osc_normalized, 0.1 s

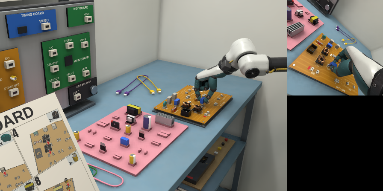R 394 -440 51, 4 -1 -100, 93 -37 4, 0, tips 16 37 124, 16 59 125, 7 45 63, -10 43 56, -22 42 51. Base. Camera 420 589 489, 17 -90 -40, -98 -20 3

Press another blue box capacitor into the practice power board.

[-0.001, 0.001, -0.004, -0.007, -0.011, -0.014, 1.00, 0.000, 0.000, 0.000, 0.000, 0.000, 0.000, 0.000, 0.000, 0.000, 0.000, 0.000, 0.000, 0.000, 0.000, 0.000, 0.000, 0.000, 0.000]
